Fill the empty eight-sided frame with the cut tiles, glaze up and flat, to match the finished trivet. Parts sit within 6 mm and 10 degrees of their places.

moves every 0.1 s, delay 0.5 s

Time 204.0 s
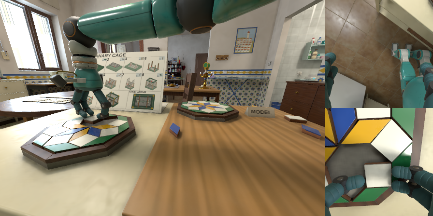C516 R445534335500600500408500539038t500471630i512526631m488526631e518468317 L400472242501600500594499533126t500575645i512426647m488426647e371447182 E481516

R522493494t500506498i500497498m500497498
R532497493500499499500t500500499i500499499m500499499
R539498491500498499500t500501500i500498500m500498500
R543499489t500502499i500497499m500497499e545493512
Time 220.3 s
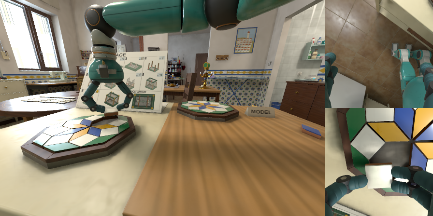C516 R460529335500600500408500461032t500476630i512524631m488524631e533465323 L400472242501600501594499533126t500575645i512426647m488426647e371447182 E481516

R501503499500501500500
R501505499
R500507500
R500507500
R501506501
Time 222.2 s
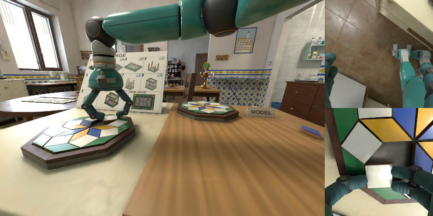C516 R461535336500600500406500465034t500474630i512526631m488526631e534469323 L400473245501600500595499531126t500575645i512426647m488426647e370448185 E481516

R500491500
R507488502t500505500i500495500m500495500
R520491505
R532495508500501500500t500502500i500498500m500498500
R541498510t500501499i500499499m500499499e538494507
R547499511500502500500i500498500m500498500
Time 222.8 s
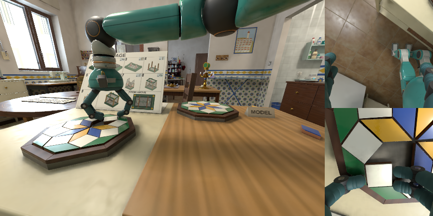C516 R461535337500600500406500465038t500472630i512527631m488527631e534469323 L400473245501600500595499531126t500575645i512426647m488426647e370448185 E481516

R551499511t500499499i500498499
R554499512500502499500t500501499i500496499m500497499
R554501513t500500501i500499500m500499500
R554501513500501500500t500503500i500498500m500498500e548495492
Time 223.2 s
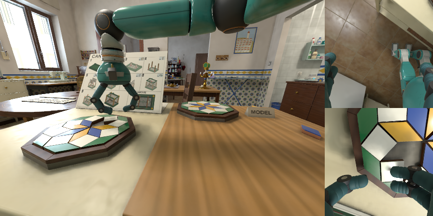C516 R471531339500600500406500465031t500476630i512524631m488524631e547466325 L400473245501600500595499531126t500575645i512426647m488426647e370448185 E481516

R554500513500502500500t500501501i500501501m500500501e547493489
R554500513e543492487
R554501512i500501500m500501500
R554500513500502500500
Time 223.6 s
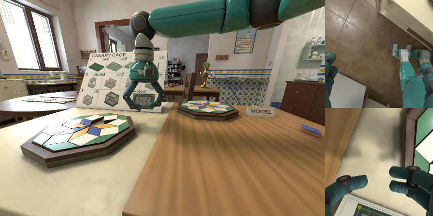C516 R491529343500600500406500466028t500476628i512521630m488521630e566463326 L400472242501600501594499533126t500575645i512426647m488426647e371447182 E481516

R554500513
R553500513500502500500
R554500513
R554500513500502499500
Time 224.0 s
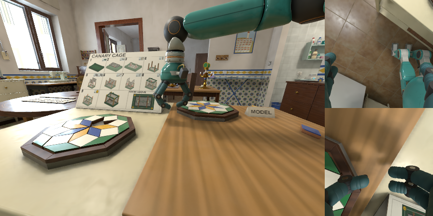C516 R516532351500600500405500468027t500478629i512521631m488521631e587463322 L401475245501600500595499533126t500575645i512426647m488426647e372450185 E481516

R554500513e524492480
R553500513500501500500e521492481
R554500513500502500500e519495482
R554500513e516495483
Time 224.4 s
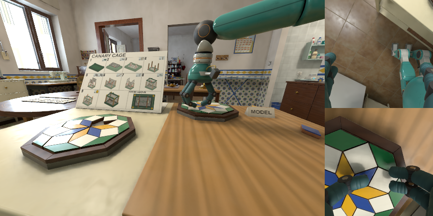C516 R538530355499600500404500472027t500477630i512521630m488522631e599460314 L400472246501600500595499531126t500575645i512426647m488426647e370447186 E481516

R554500513500502500500
R552500513
R550500512501502499500
R545501511
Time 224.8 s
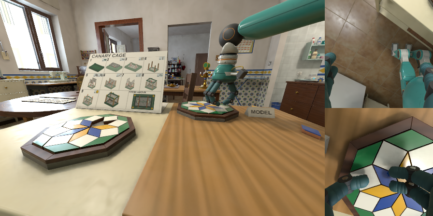C516 R561531359500600500403500474027t500477630i512521630m488522631e610458304 L400473245501600500595499531126t500575645i512426647m488426647e370448185 E481516

R538503509500501500500
R529504507500501500500
R521505505
R512504503500501499500
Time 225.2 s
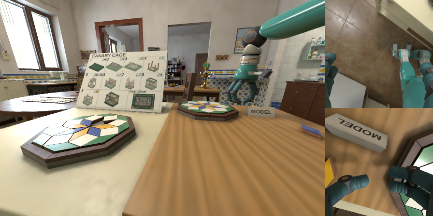C516 R584529366500600500403499475027t500477630i512521630m488522631e615455299 L400472242501600500594499533126t500575645i512426647m488426647e371447182 E481516

R505502501
hold
hold
R500505500
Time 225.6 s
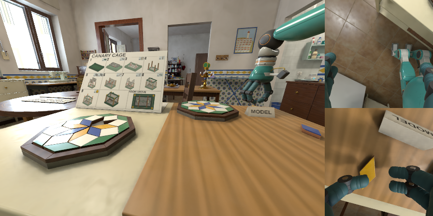C516 R602533372500600500403500477027t500477630i512521630m488522631e618459300 L401475246501600500595499533126t500575645i512426647m488426647e372450185 E481516

R500510501
R500512501
R500509501
hold
R500501500
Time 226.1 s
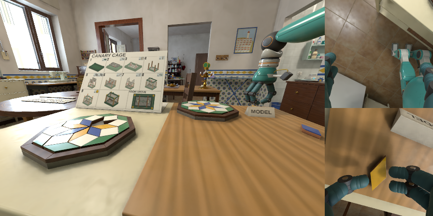C516 R602531370500600500403500477027t500477630i512521630m488522631e616457299 L400472242501600500594499533126t500575645i512426647m488426647e371447182 E481516

Rt500504500i500496500m500496500
Rt500505500i500495500m500495500
Rt500505500m500495500
Rt500499500i500500501m500495500
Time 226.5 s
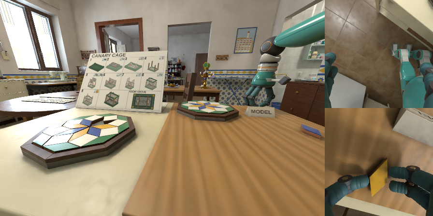C516 R602536370500600500403500477027t500477630i512521630m488522631e615459300 L400472242501600500594499533126t500575645i512426647m488426647e371447182 E481516

Rt500500498i500499499m500499499
Rt500502498i500498499m500498499
R501500500t500503498
R500494500t500504499i500497499m500497499
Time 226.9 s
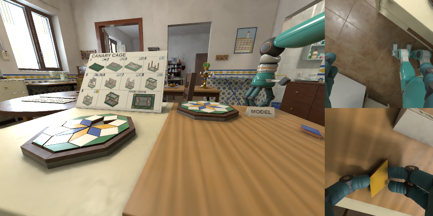C516 R602536371500600500403500477021t500480630i512519631m488519631e615458300 L400472242501600500594499533126t500575645i512426647m488426647e371447182 E481516

R499487500t500505498i500496499
R493481498m500496498
R484479495t500506497i500495498m500495498
R470483491500499500500
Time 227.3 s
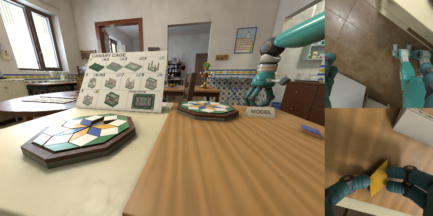C516 R602536371500600500403500477021t500480629i512518630m488518630e615458300 L400472242501600500594499533126t500575645i512426647m488426647e371447182 E481516

R459490488
R451495487500498500500e495494504
R447498486
R446500485499498501500
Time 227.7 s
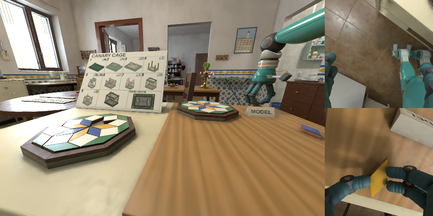C516 R602533372500600500402500478020t500480629i512518631m488518631e618459300 L401475246501600500595499533126t500575645i512426647m488426647e372450185 E481516

R446501484
R447500485500499500500
R446500485500498500500
R446500485
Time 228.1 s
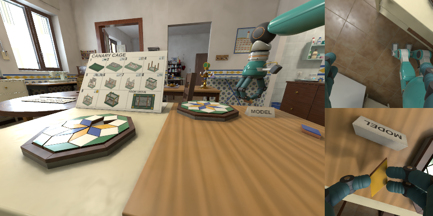C516 R584529367501600501403501476020t500480630i512518631m488518631e616457301 L401475246501600500595499533126t500575645i512426647m488426647e372449185 E481516

R447500485499498501500e477504519
R447500485e474503520
R446500485500499500500e470503521
R446500485500498500500
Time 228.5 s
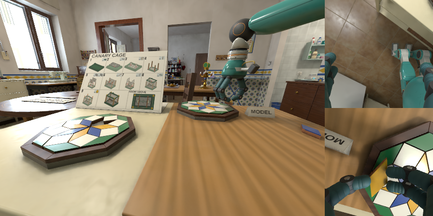C516 R558526358501600501404501473020t500480630i512518631m488518631e608456306 L400472242501600500594499533126t500575645i512426647m488426647e371447182 E481516

R446500485
R446499486500498501500
R447500485
R447500485500498500500e457502514
